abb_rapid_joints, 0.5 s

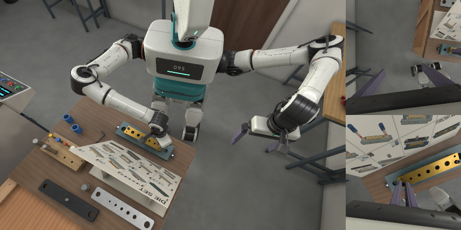R joints 106 16 -110 103 -78 72 130, 402 -29 69, 0 0 -100, -74 -67 0, 12. L joints -21 131 37 99 -51 92 -150, 407 330 298, 0 0 -100, 0 -100 0, 128. Torso joints 285. Base. Camera 678 58 910, -47 -6 -88, -19 98 4
T_ROB_R: MoveAbsJ [106.1,16.3,-110.3,103.2,-78.0,71.7,130.3], vmax, fine, tool0;
T_ROB_R: g_MoveTo 12.1;
T_ROB_L: MoveAbsJ [-21.1,130.7,36.9,99.1,-51.5,92.2,-149.5], vmax, fine, tool0;
T_ROB_L: g_MoveTo 128.0;
Set_torso [284.8];
Set_base [0.0,0.0,0.0];

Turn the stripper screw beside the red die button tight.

T_ROB_R: MoveAbsJ [108.4,15.4,-113.1,103.3,-76.1,69.0,163.2], vmax, fine, tool0;
T_ROB_R: g_MoveTo 22.1;
T_ROB_L: MoveAbsJ [-21.2,130.7,36.9,99.2,-51.5,92.1,-149.5], vmax, fine, tool0;
Set_torso [285.8];
Set_base [-0.2,0.0,0.0];
